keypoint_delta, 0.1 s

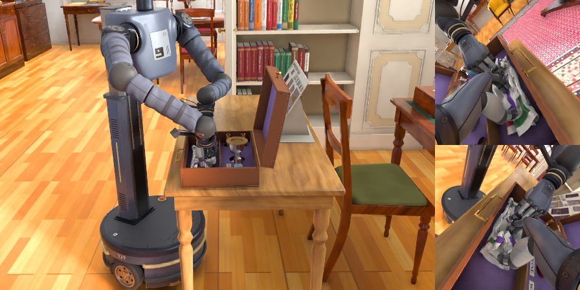R -66 712 1502, 0 100 3, -1 -3 100, 45, tips 15 17 124, 24 77 125, 6 77 125, -10 40 64, -22 39 60. L -69 711 1629, 0 100 0, -1 0 100, 48, tips 15 -17 124, 23 -83 123, 6 -77 125, -10 -41 64, -21 -39 60. Base. Camera 742, -1 39 92, 100 2 0

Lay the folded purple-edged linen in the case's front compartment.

R500500498500500504500501495t499500499i500500500m500500500r500500502l500500500 L500500504500500495500500504t500500500i501504502m500500500r500500501l500500500 B500500500
